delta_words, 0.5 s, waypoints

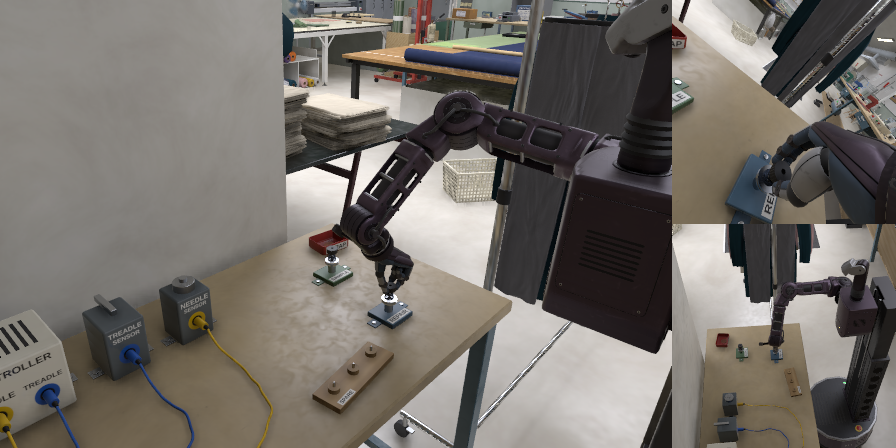R 125 593 931, 0 100 0, 80 0 60, 16, tips 6 24 103, 22 50 105, 6 55 106, -8 35 48, -18 35 43. Base. Camera 667, 1 44 90, 100 -2 0

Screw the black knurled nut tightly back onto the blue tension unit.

R right 1 up 1 near 1 ccw 3 close 13t507505499i498499499m500496498r500500500l501499500 B500500500
